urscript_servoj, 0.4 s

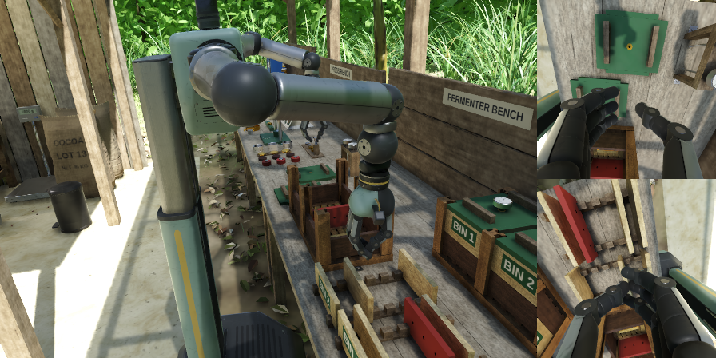R joints 94 84 -107 114 -81 -3 -56, 371 -460 223, -7 1 -100, -99 8 7, 0, tips 0 -4 144, 23 2 145, 0 10 148, -23 0 145. L joints 110 77 -127 115 -73 -4 -48, 405 432 219, 0 1 -100, 99 10 0, 24, tips 0 22 145, 23 -20 147, 0 -20 147, -23 -20 147. Torso joints 843. Base. Camera 152 -1165 690, 2 93 -38, 99 -6 -8
servoj([1.6382, 1.4610, -1.8593, 1.9866, -1.4169, -0.0439, -0.9730]) # right
rq_move(255) # right
set_thumb([0.000, -0.004, 0.144]) # right
set_index([0.023, 0.002, 0.145]) # right
set_middle([0.000, 0.010, 0.148]) # right
set_ring([-0.023, 0.000, 0.145]) # right
servoj([1.9274, 1.3479, -2.2157, 2.0090, -1.2708, -0.0632, -0.8392]) # left
rq_move(207) # left
set_thumb([0.000, 0.022, 0.145]) # left
set_index([0.023, -0.020, 0.147]) # left
set_middle([0.000, -0.020, 0.147]) # left
set_ring([-0.023, -0.020, 0.147]) # left
set_torso([0.843])
set_base([0.000, 0.000, 0.0000])

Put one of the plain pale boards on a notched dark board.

servoj([1.5962, 1.4747, -1.8810, 1.9363, -1.3605, -0.0651, -1.0815]) # right
rq_move(224) # right
set_thumb([0.000, -0.020, 0.145]) # right
set_index([0.023, 0.018, 0.147]) # right
set_middle([0.000, 0.018, 0.147]) # right
set_ring([-0.023, 0.017, 0.147]) # right
servoj([1.9278, 1.3477, -2.2155, 2.0096, -1.2713, -0.0634, -0.8384]) # left
set_index([0.023, -0.021, 0.147]) # left
set_middle([0.000, -0.021, 0.147]) # left
set_ring([-0.023, -0.021, 0.147]) # left
set_base([0.000, 0.000, -0.0001])
